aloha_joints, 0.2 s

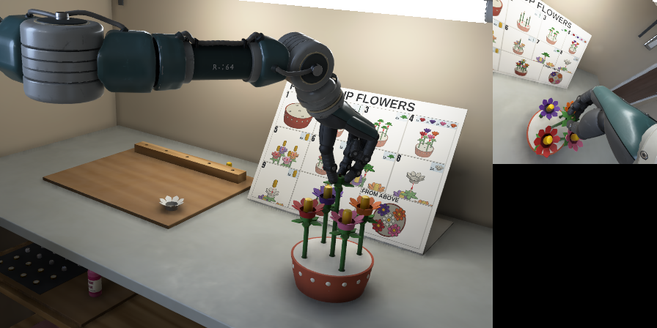R joints 93 117 -94 68 95 -51 -7, 203 -797 208, 3 3 -100, 71 -70 0, 8, tips 15 35 125, 24 57 126, 6 58 125, -10 43 57, -22 42 51. Torso joints 754. Base. Camera -699 -898 543, 90 26 -34, 29 -96 3
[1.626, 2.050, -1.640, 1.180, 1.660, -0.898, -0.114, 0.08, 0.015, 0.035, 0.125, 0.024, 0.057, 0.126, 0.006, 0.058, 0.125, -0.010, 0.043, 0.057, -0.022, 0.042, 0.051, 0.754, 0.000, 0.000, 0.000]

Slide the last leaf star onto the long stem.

[1.632, 2.050, -1.659, 1.181, 1.664, -0.885, -0.115, 0.00, 0.016, 0.041, 0.123, 0.023, 0.053, 0.124, 0.006, 0.056, 0.124, -0.010, 0.042, 0.058, -0.021, 0.041, 0.052, 0.754, 0.000, 0.000, 0.000]
